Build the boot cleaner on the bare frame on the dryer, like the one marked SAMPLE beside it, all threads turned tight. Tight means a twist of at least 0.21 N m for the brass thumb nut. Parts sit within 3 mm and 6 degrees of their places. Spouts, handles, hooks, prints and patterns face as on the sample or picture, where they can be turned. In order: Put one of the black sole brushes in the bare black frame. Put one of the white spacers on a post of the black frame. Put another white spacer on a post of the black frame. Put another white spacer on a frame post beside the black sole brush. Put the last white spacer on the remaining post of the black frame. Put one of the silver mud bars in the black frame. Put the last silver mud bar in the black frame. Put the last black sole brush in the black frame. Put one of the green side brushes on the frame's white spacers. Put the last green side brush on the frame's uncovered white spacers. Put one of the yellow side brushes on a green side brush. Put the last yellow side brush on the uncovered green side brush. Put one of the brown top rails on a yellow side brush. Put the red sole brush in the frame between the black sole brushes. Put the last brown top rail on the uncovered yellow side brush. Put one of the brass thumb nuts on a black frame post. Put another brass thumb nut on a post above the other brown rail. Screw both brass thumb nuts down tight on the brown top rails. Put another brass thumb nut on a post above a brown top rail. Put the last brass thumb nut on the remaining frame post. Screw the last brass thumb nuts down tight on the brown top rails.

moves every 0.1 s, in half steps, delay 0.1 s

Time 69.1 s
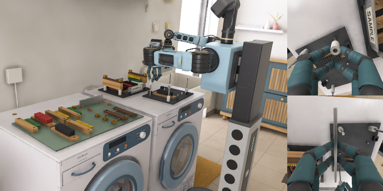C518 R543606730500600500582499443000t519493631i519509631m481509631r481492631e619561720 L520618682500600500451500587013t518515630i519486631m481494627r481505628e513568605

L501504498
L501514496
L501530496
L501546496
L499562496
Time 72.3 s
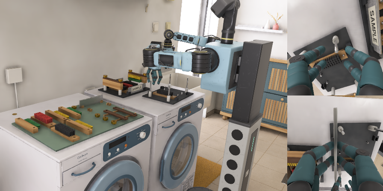C518 R542606728500600500582499443000t519493631i519509631m481509631r481492631e618561720 L520617680500600500453500588042t518529631i519471631m481471631r481529631e511567604

R436496416 L494458414499536498500
R424496403500498500500 L492480398499542498500
R433496411 L494494406499538498500
R449496429 L497498426500534500500
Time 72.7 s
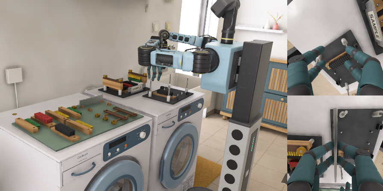C518 R531606715501600500582499443000t519493631i519509631m481509631r481492631e607561715 L519612666500600501471499596043t518529631i519471631m481471631r481530631e504566591

R471496458 L500500456498540501500
L502500479498554501500
L502500493498576501500
L503500497498596501500
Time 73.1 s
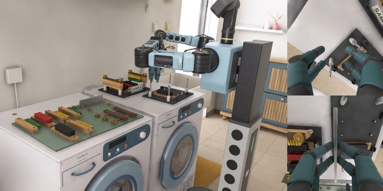C518 R527606710501600500582499443000t519493631i519509631m481509631r481492631e603561713 L519612661500600500499500600043t518529631i519471631m481470631r481530631e502566587

L501500498500608500500
L501498498500612500500
L501498498500602500500
R501498498 L501498498500584500500
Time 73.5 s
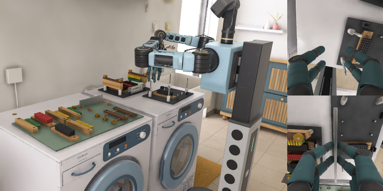C518 R527606710500600499582499443000t519493631i519509631m481509631r481492631e603561713 L519612661500600500555500583043t518529631i519471631m481470631r481530631e502566587

R501510498 L501500498500554500500
R501526498502500499500 L501500498500528500500
R503552497504500499500
R503576497
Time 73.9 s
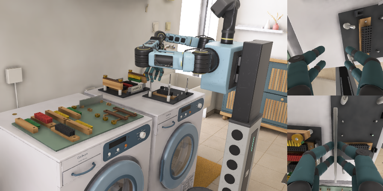C518 R527610710501600500582499443000t519493631i519509631m481509631r481492631e603562713 L519612661500600500573500568043t518529631i519471631m481470631r481530631e502566587

R503594497505500496500
R501598498
R501582498505500496500
R501560498
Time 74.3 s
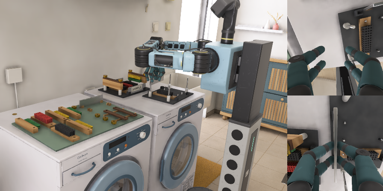C518 R527625710503600502582499443000t519493631i519509631m481509631r481492631e603569713 L519612661500600500573500568043t518529631i519471631m481470631r481530631e502566587

R503534497
hold
hold
hold
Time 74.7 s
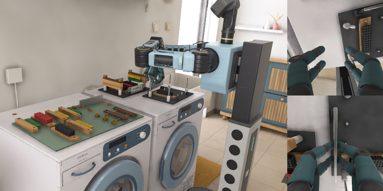C518 R527630710503600503582499443000t519493631i519509631m481509631r481492631e602571712 L519612661500600500573500568043t518529631i519471631m481470631r481530631e502566587

hold
hold
hold
R502494499
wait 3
R502498499
R502500499
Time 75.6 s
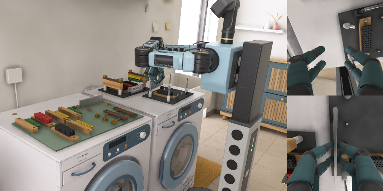C518 R527630710503600503582499443000t519493631i519509631m481509631r481492631e602570713 L519612661500600500573500568043t518529631i519471631m481470631r481530631e502566587

R502504499
R501506498
R501508498
R501508496
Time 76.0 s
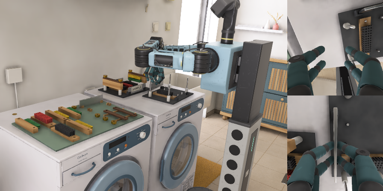C518 R527631710503600503582499443000t519493631i519509631m481509631r481492631e602571712 L519612661500600500573500568043t518529631i519471631m481470631r481530631e502566587

R499504496
R498502494
R501502496499498502500
R503504497495498506500
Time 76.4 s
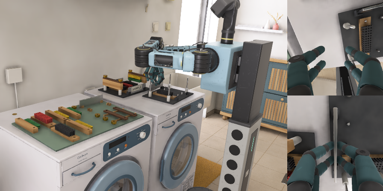C518 R527632710503600503583499444000t519493631i519509631m481509631r481492631e602572712 L519612661500600500573500568043t518529631i519471631m481470631r481530631e502566587

R504504499
R504504499495500506500
R502502499497500503500 L501498498
hold
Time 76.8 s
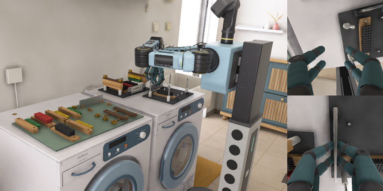C518 R527634710500600501583500444000t519493631i519509631m481509631r481492631e604573713 L519612661500600500573500568043t518529631i519471631m481470631r481530631e502566587

R501498498
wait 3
R501498498
R501502498
R501508498
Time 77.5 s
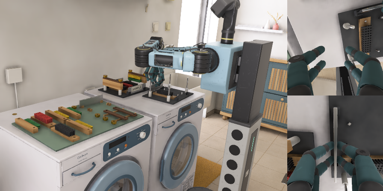C518 R527634710500600500583500444000t519493631i519509631m481509631r481492631e604573713 L519612661500600500573500568043t518529631i519471631m481470631r481530631e502566587

R501512498
R501512498
R501512498t500511495i500483491m500483490r500516492
Rt500504499i500494498m500494498r500506498
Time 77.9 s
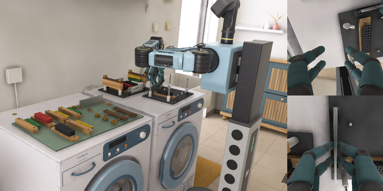C518 R527636710500600500583500444000t519493631i519509631m481509631r481492631e604574713 L519612661500600500573500568043t518529631i519471631m481470631r481530631e502566587

Rt500499500i500501500m500501500r500499500
Rt500497500i500503500m500503500r500497500
Rt500495500i500505500m500505500r500495500
R501500498t500492499i500507499m500508499r500492499
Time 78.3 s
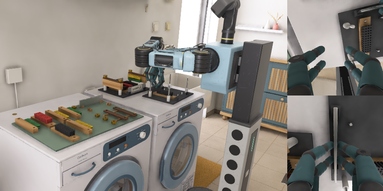C518 R527637710500600500583500444005t519490631i519512631m481511631r481490631e604574713 L519612661500600500573500568043t518529631i519471631m481470631r481530631e502566587

Ri500504500m500505500r500494500
Rt500497500m500502500r500497500
hold
hold
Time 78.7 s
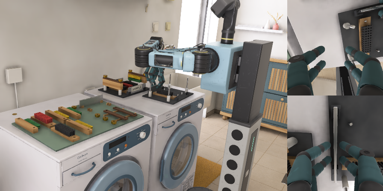C518 R527637710500600500583500444017t519484631i519516631m481516631r481484631e604574713 L519612661500600500573500568043t518529631i519471631m481470631r481530631e502566587

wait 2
R501486498
R501468498
R501440498
R502416499t500498500i500502500m500502501r500498500
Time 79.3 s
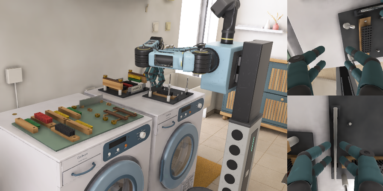C518 R527633710500600500583500444017t519484631i519516631m481516631r481484631e604572713 L519612661500600500573500568043t518529631i519471631m481470631r481530631e502566587

R505398503500502500500
R509394510500506500500 L504498499
R521410531500514500500m500501500 L507498504
R537432558500524500500 L512498511
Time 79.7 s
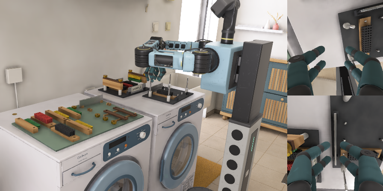C518 R528617712500600500581501442020t519482631i519518631m481518632r481482631e605566714 L519612661500600500573500568043t518529631i519471631m481470631r481530631e502566587

R553460585500532500500 L515500516
R563482605500540500500 L518500520
R570494613500544500500 L521500521
R571498617499546498500 L521498521
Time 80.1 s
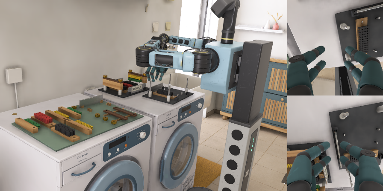C518 R538612730499600500566500425020t519482631i519518631m481518631r481482631e614564718 L522612665500600500573500568043t518529631i519471631m481470631r481530631e503566591

R572498614499546498500 L521498521
R570498615500544500500 L521500521
R570498613502544499500 L520500519
R567498610502542499500 L520500519
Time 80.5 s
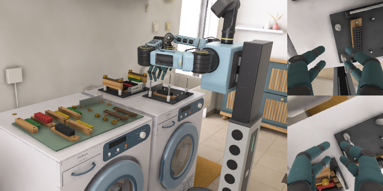C518 R548612746499600499548499412020t519482631i519518631m481518631r481482631e621564721 L525612668500600500573500568043t518529631i519471631m481470631r481530631e505566595

R555498590502536499500 L515498515
R542498565502526499500 L511500509
R524498535502516499500
L502500499
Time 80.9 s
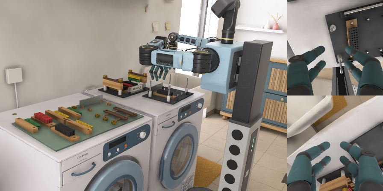C518 R556612759500600499532500405020t519482631i519518631m481518631r481482631e623564721 L527612671500600500573500568043t518529631i519471631m481470631r481530631e507566597

R505498503
hold
L501498498500502500500
R499498496
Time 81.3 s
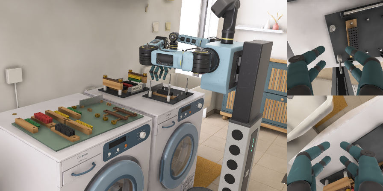C518 R556612760500600500531500405020t519482631i519518631m481518631r481482631e623564721 L527612671500600500574500568043t518529631i519471631m481470631r481530631e507566597

hold
hold
R501498496 B500503503
B500514512
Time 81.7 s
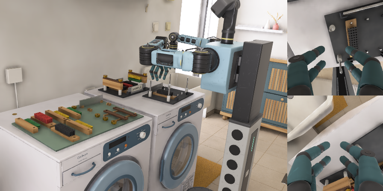C518 R556612760500600500531500405020t519482631i519518631m481518631r481482631e622564721 L527612671500600499574500567043t518529631i519471631m481470631r481530631e507565597

B500529524
B499544536
B498554546
B498561552
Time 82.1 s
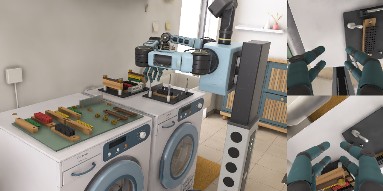C518 R531612741500600500540500408020t519482631i519518631m481518631r481482631e601564708 L511612649500600499567500574043t518529631i519471631m481470631r481530631e498566573

B498562553
B498559549
B498551543
B499540534
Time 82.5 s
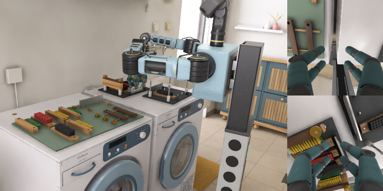C518 R498612707500600500552500415020t519482631i519518631m481518631r481482631e572564685 L490612613501600500556500583043t518529631i519471631m481470631r481530631e489565538

B500526522
B501512510
B503510509
B507520518
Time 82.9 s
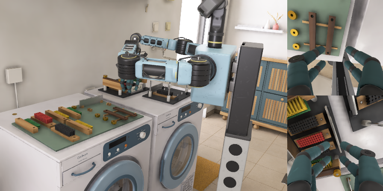C518 R488612696500600500556500417020t519482631i519518631m481518631r481482631e563564677 L485612602500600500552500585043t518529631i519471631m481470631r481530631e486565526

B511535532
B514548543
B516557550
B517561553
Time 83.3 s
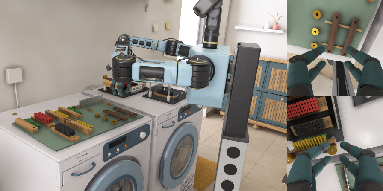C518 R457612662500600500567500425020t519482631i519518631m481518631r481482631e537564658 L466613569501600500540500591043t518529631i519471631m481470631r481530631e479566498

B517559551
B515552546
B512542538
B508530528
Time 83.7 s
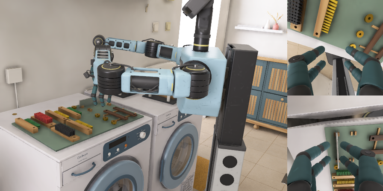C518 R432612628500600500575500434020t519482631i519518631m481518631r481482631e511564632 L453612537501600500529500596043t518529631i519471631m481470631r481530631e474565467

B505516515
hold
hold
hold
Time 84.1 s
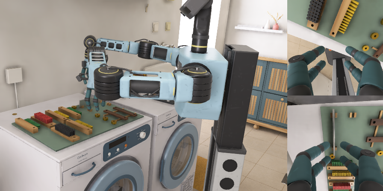C518 R430612624500600500576500435020t519482631i519518631m481518631r481482631e507564627 L452612533500600500527500596043t518529631i519471631m481470631r481530631e474565460

hold
hold
hold
hold
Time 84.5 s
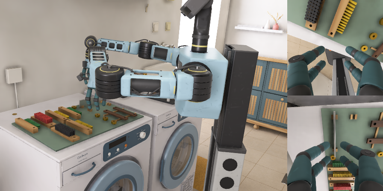C518 R430612624500600500576500435020t519482631i519518631m481518631r481482631e506564626 L452612533501600500527500596043t518529631i519471631m481470631r481530631e474565460

hold
hold
hold
hold
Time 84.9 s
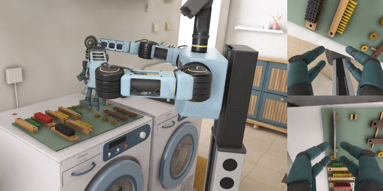C518 R430612625500600500576500435020t519482631i519518631m481518631r481482631e507564627 L452612534500600500527500596043t518529631i519471631m481470631r481530631e474565460

R504512501
R506528507
R507558509
R506576505
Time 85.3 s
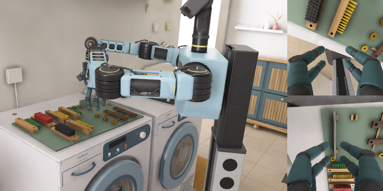C518 R430616626500600500576500435020t519482631i519518631m481518631r481482631e507565627 L452612533500600500527500596043t518529631i519471631m481470631r481530631e474565460

R504578501
R504562499
R503536497
hold
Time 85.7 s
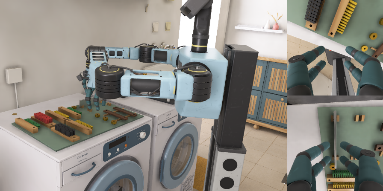C518 R430627626500600500576500435020t519482631i519518631m481518631r481482631e507570627 L452612534500600500527500596043t518529631i519471631m481470631r481530631e474565460

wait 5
R503498495
hold
hold
hold
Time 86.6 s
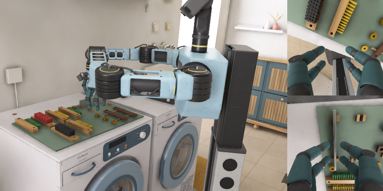C518 R430628626500600500576500435020t519482631i519518631m481518631r481482631e507570627 L452612534500600500527500596043t518529631i519471631m481470631r481530631e474565460

R502506499
R502514501
R502530501
R502542499
R502542499
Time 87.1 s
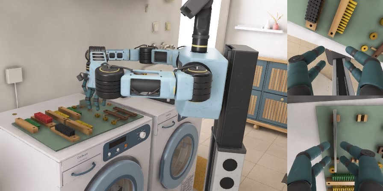C518 R430632626500600500576500435020t519482631i519518631m481518631r481482631e507572627 L452612534500600500527500596043t518529631i519471631m481470631r481530631e474565460

R503534497
R503520497
R503508497
hold
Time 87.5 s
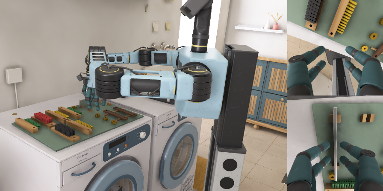C518 R430637626500600500576500435020t519482631i519518631m481518631r481482631e507573626 L452612534500600500527500596043t518529631i519471631m481470631r481530631e474565460

Rt500505500i500494500m500494500r500505500
hold
Rt500505500i500494500m500494500r500505500
Rt500506500i500494500m500494500r500506500
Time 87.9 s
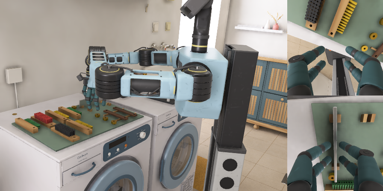C518 R430637626500600500576500435012t519486631i519514631m481514631r481486631e507573626 L452612534500600500527500596043t518529631i519471631m481470631r481530631e474565460

Rt500505500i500494500m500494500r500505500
Rt500506500i500494500m500494500r500506500
Rt500501500i500499500m500499500r500506500
Rt500506497i500490496m500491496r500509496
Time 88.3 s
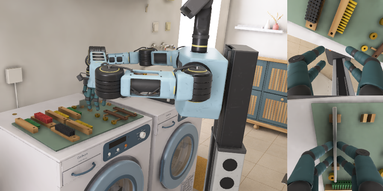C518 R430637626500600500576500435003t519491632i519510632m481510632r481490632e507573626 L452612533500600500527500596043t518529631i519471631m481470631r481530631e474565460

Rt500515491i500476486m500476486r500522487
Rt500523486i500465475m500465475r500533476
Rt500524485i500463473m500463473r500535474
Ri500464473m500464473r500534475
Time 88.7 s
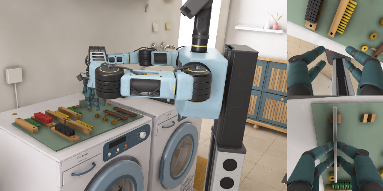C518 R430637626500600500576500435000t519493630i519508631m481508631r481493631e507573626 L452612534500600500527500596043t518529631i519471631m481470631r481530631e474565460

hold
hold
Rt500523486
R503494497
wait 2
R503480497
R503464497
R501434498
R505406496500498500500
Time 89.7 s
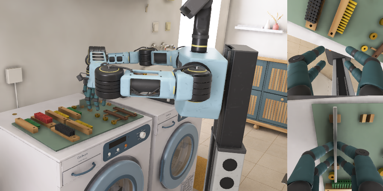C518 R430634626500600500576500435000t519493630i519508631m481508631r481493631e508572627 L452612534500600500527500596043t518529631i519471631m481470631r481530631e474565460

R518388489500494500500
R535382477500488500500
R562388463500480500500
R585400449500472500500
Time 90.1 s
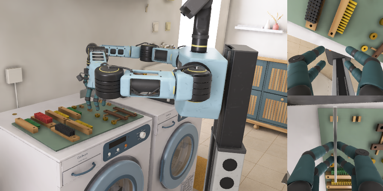C518 R433618624500600500579500438000t519493630i519508631m481508631r481493631e511566631 L452612534501600500527500596043t518529631i519471631m481470631r481530631e474565460

R605424439500466500500
R616448431499460498500
R621470428499458498500
R624486425499458498500
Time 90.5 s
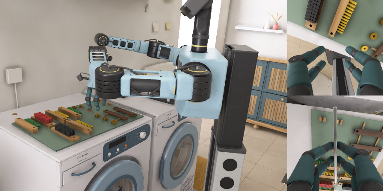C518 R449606615499600500589501454000t519493630i519508631m481508631r481493631e523564639 L452612534501600500527500596043t518529631i519471631m481470631r481530631e474565460

R626494424499458498500
R626498424499458496500
R626498424499458496500
R621498428499460496500
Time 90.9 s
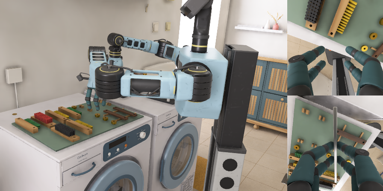C518 R471605602499600501598501478000t519493630i519508631m481508631r481493631e534564643 L452612534501600500527500596043t518529631i519471631m481470631r481530631e474565460

R601498440499466498500
R577498455499474498500
R546498472
Rt500522487r500534474
